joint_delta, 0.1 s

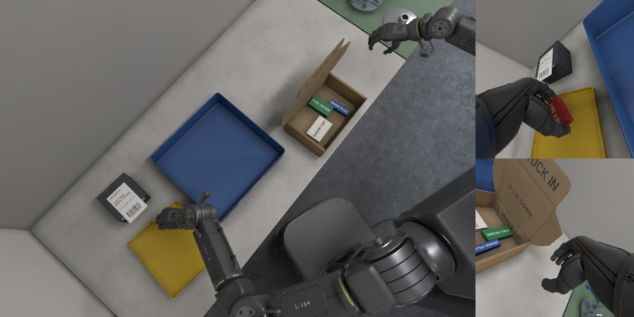R joints 35 59 -45 90 80 -46 -23, 550 -297 1032, 6 5 -100, 78 62 8, 36, tips 12 15 104, 17 63 105, 3 64 105, -10 63 102, -23 65 91. L joints 1 61 -21 84 20 -58 66, 429 557 921, -12 13 -98, -70 -71 0, 48, tips 13 -8 105, 18 -69 105, 3 -68 105, -10 -68 102, -23 -65 92. Torso joints 908. Base. Camera 254 440 1986, 22 -14 -96, -52 -85 1

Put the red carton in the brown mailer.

R500500500500500500500499t500500500i500500500l500500500 L445575514630532499491485t500497500i500502500m500501500r500500500l500500500 B500500500
